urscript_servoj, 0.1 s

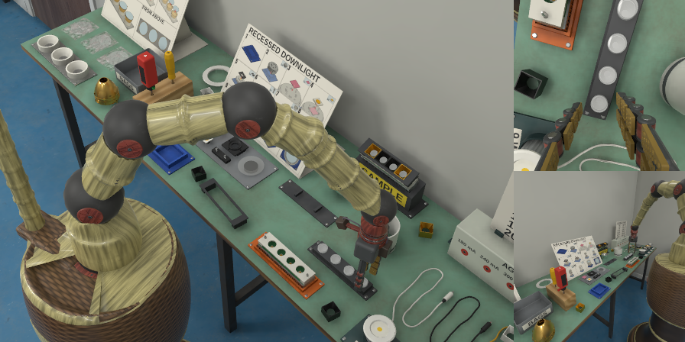R joints 53 30 39 73 0 38 31, 412 -496 857, 0 0 -100, 99 10 0, 51. Torso joints 267. Base. Camera -492 -838 2287, 54 40 -74, 59 -81 -1
servoj([0.9168, 0.5170, 0.6747, 1.2825, 0.0063, 0.6658, 0.5448])
rq_move(156)
set_torso([0.267])
set_base([0.000, 0.000, 0.0000])

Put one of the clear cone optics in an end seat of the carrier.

servoj([0.9165, 0.5347, 0.6821, 1.2754, 0.0064, 0.6441, 0.5447])
